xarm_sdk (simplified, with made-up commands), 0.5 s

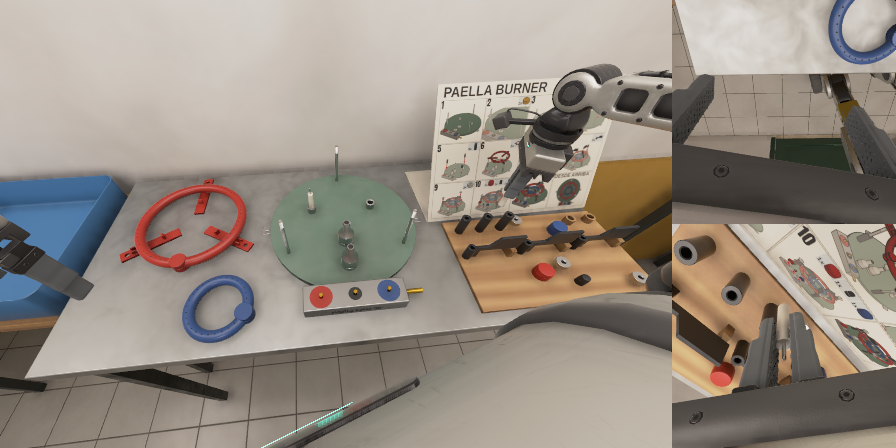R 338 -529 958, 0 0 -100, 71 -70 -1, 11. L 366 254 1066, 0 0 -100, -50 -87 0, 110. Base. Head -22 52. Camera 110 -28 1340, 58 -23 -78, -37 -93 0
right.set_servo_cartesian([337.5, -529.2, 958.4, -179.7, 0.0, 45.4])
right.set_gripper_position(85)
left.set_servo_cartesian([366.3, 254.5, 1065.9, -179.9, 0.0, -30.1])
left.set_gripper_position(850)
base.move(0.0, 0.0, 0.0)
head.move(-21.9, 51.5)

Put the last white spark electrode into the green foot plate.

right.set_servo_cartesian([395.1, -403.7, 958.9, -179.7, -0.1, 39.9])
right.set_gripper_position(62)
left.set_servo_cartesian([366.2, 254.5, 1065.7, -179.9, -0.1, -30.1])
